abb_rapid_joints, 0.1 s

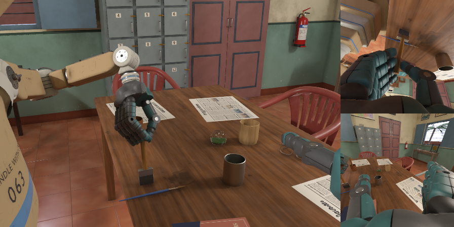R joints 37 43 88 106 -57 38, 687 -199 352, 52 85 -7, 85 -52 5, 156, tips 0 -96 181, 43 93 184, 14 93 184, -14 93 184, -43 93 184. L joints 16 72 113 107 -89 -130, 423 308 186, 3 -56 -83, 96 26 -14, 6, tips 0 21 180, 43 -12 183, 14 -12 183, -14 -12 183, -43 -12 183. Torso joints 430. Camera 231 -554 601, 30 88 -36, 95 -32 -1
T_ROB_R: MoveAbsJ [36.9,42.7,88.1,106.4,-57.5,38.1], vmax, fine, tool0;
T_ROB_R: g_MoveTo 156.4;
T_ROB_R: Set_thumb [0.0,-95.8,180.6];
T_ROB_R: Set_index [42.7,92.9,183.7];
T_ROB_R: Set_middle [14.2,92.9,183.7];
T_ROB_R: Set_ring [-14.2,92.9,183.7];
T_ROB_R: Set_little [-42.7,92.9,183.7];
T_ROB_L: MoveAbsJ [15.7,71.6,112.9,106.8,-89.3,-130.5], vmax, fine, tool0;
T_ROB_L: g_MoveTo 6.5;
T_ROB_L: Set_thumb [0.0,20.6,179.8];
T_ROB_L: Set_index [42.7,-11.7,183.2];
T_ROB_L: Set_middle [14.2,-11.8,183.2];
T_ROB_L: Set_ring [-14.2,-11.7,183.2];
T_ROB_L: Set_little [-42.7,-11.7,183.2];
Set_torso [429.5];

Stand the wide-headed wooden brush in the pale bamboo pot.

T_ROB_L: MoveAbsJ [16.2,72.2,112.9,107.4,-89.4,-130.3], vmax, fine, tool0;
T_ROB_L: g_MoveTo 0.0;
T_ROB_L: Set_thumb [0.0,12.3,176.7];
T_ROB_L: Set_index [42.7,-8.2,181.8];
T_ROB_L: Set_middle [14.2,-9.2,181.8];
T_ROB_L: Set_ring [-14.2,-8.2,181.8];
T_ROB_L: Set_little [-42.7,-8.2,181.8];
